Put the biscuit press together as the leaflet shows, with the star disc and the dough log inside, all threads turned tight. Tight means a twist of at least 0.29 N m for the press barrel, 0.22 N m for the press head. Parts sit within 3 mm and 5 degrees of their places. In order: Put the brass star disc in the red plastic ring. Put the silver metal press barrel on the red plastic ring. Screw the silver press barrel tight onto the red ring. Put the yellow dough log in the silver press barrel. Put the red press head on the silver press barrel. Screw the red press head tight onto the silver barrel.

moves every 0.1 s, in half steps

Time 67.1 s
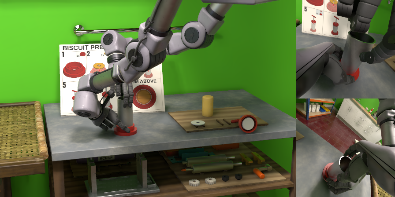C515 R475614669500600500528500404059t515510625i524583626m505584626r489540565l473537559e538555668 L473638669570568521531497405061t515492624i524419625m505413625r488457555l472460551e494557595

Rt500501500i500498500m500498500r500500501
R500502500500502500500t500505500i500495500m500494500
R500502500500504500500t500508500
R500500500500504500500t500505500i500495500m500494500
R501500498500512500500t500499500i500495500m500494500
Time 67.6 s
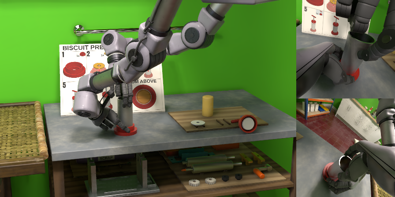C515 R474614669500600500526500403050t515514625i523579626m505579626r489540566l473537559e538555668 L473638669570568521531497405061t515492624i524419625m505413625r488457555l472460551e494557595

R501502498500548500500t501500500i500499500m500498500 Lt503456489i499522496m499523496
R502502501500588500500t501508499i500498500m500497499r500500499l500500499 Li499522496m499523496
R503502502500608500500t501517498i500495499m500495498r500500497l500500498 Li499522496m499523496
R502500501500614500500t501519497i499492499m500492497l500500497 Li499522496m499523496
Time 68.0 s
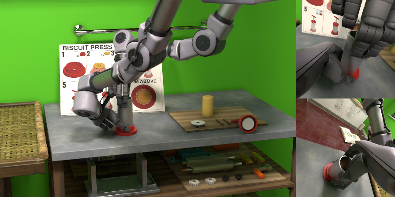C515 R474614669500600501475501403048t514515624i523578626m505578626r489540565l473537558e549562665 L473638669570568521531497405061t515492624i524419625m505413625r488457555l472460551e494557595

R501500498500618500500t502517497m500491497r500500497 Li499522496m499523496
R501500498499614502500t503518497i499489498m500489497r500500497l500500498 Li499522496m499523496
R501500498501614503500l500500498 Li499522496m499523496
R500500500501608503500r500500497l500500498 Li499522496m499523496
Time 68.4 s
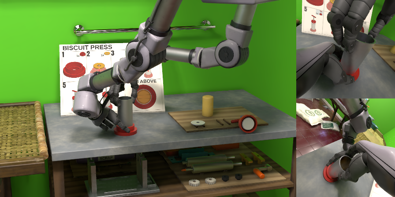C515 R474614669501600500412501453047t514516624i523578625m505577625r489540561l473537555e567570653 L473638670570568521531497405061t515492624i524420625m505413625r488457555l472460551e494557595

R500498500501570503500i499490499r500501497l500500498 Li499522496m499523496
R502498501502530501500 Li499522496m499523495
Rr500501498l500501498 Li499522496m499523495
Li499522496m499523495
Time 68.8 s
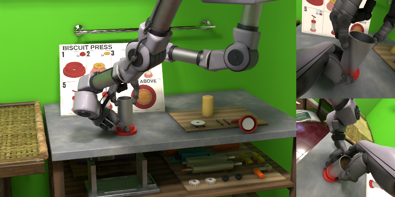C515 R474614669500600500402500482047t515516624i523578626m505577625r488541558l473538553e572570646 L473638669570568521531497405061t515492624i524419625m505413625r488457555l472460551e494557595

Li499522496m499523496
Rr500501499l500501499 Li499522496m499523496
Li499522496m499523496
R500498500 Li499522496m499523496
Li499522496m499523496
Rr500501499l500501499 Li499522496m499523496
Li499522496m499523495
Li499522496m499523495
Rt501509499i500495499m500495499 Li499522496m499523496
R502498501500498500500t499500500i500500501m500499500r500499501l500499501 Li499522496m499523496
R502498501500472500500t500499500i500501500m500501500 Li499522496m499523496
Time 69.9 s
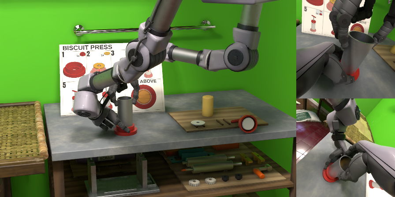C515 R474614669500600500402500482048t515515624i523579626m505578626r488543556l472540551e571570646 L473638669570568521531497405061t515492624i524419625m505413625r488457555l472460551e494557595

R500498500500430500500 Li499522496m499523495
R500500500500398500500t500499500i500500499m500501500 Li499522496m499523495
R502500501498386499500t500499500i500501500 Li499522496m499523495
R500500500498384499500t500496500i500505500m500505500 Li499522496m499523496
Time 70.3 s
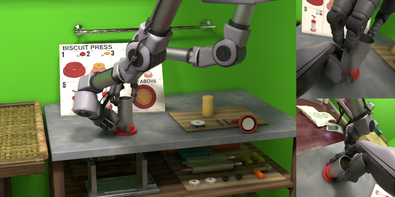C515 R474614669500600501432501427052t515513624i523580625m505580626r488542556l473539552e561568659 L473638670570568521531497405061t515492624i524420625m505413625r488457555l472460551e494557595

R500500500498384499500r500499504l500499503 Li499522496m499523496
R501500498498386499500t500498500i500503500r500498506l500499505 Li499522496m499522496
R501498498498386499500r500498506 Li499522496m499523495
R501498498498410499500r500499505l500500504 Li499522496m499523495
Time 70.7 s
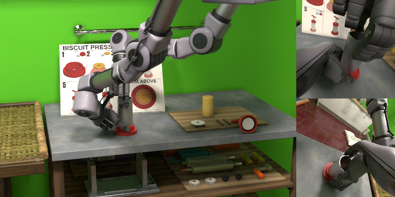C515 R474614669499600500508500400059t515510624i524584626m505584626r489540562l473538556e542558667 L473638670570568521531497405061t515492624i524420625m505413625r488457555l472460551e494557595

R501498498499454497500i500499500r500500504l500500503 Li499522496m499523496
Rm500499500 Li499521496m499522496
Li499522496m499523496
R500500500500500500500 Li499522496m499523496
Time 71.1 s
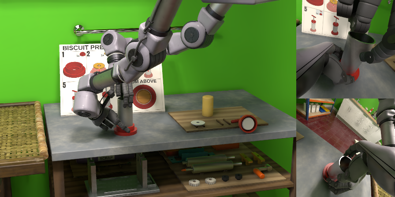C515 R475614669500600500528500404058t515510624i524583626m505583626r489540566l473538559e538555668 L473638670570568521531497405061t515492624i524420625m505413625r488457555l472460551e494557595

Li499522496m499523495
Li499522496m499523495
Li499522496m499523495
Li499522496m499523496
R500502500 Li499522496m499523496
Li499522496m499523496
Li499522496m499523495
Li499522496m499523495
Li499522496m499523495
Rt500502500i500499500m500498500 Li499522496m499523496
R501502498500502500500t500505500i500495500m500494500 Li499522496m499523496
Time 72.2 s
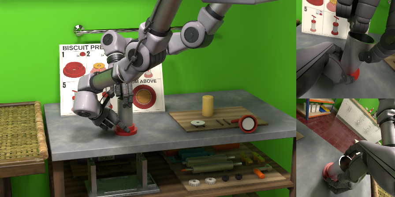C515 R474614669500600500528500404056t515511624i524583626m505582626r489540566l473538559e537555668 L473638670570568521531497405061t515492624i524420625m505413625r488457555l472460551e494557595

R501502498500504500500t500508500i499492500m500491500 Li499522496m499523495
R503500499500504500500t500510500i499490500m500489500 Li499522496m499523495
R503500499500512500500t500499500i500498500m500499500 Li499522496m499523495
R500502500500548500500t501511499i500495499m500495498r500500499 Li499522496m499523496
